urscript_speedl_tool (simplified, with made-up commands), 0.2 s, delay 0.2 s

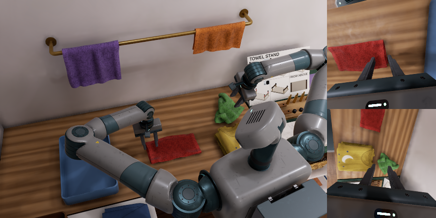R 341 1028 1018, -9 94 33, -25 -34 91, 46. L -68 1226 898, 7 100 2, -96 7 -25, 48. Base. Camera 2099, 0 73 68, 100 0 0

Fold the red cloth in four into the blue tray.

right: speedl(in_tool([0.000, 0.000, 0.000, 0.00, 0.00, 0.00]), a=5)
right: rq_move(163)
left: speedl(in_tool([0.000, 0.001, 0.082, 0.03, 0.03, 0.00]), a=5)
left: rq_move(159)
set_base([0.000, 0.000, 0.00])
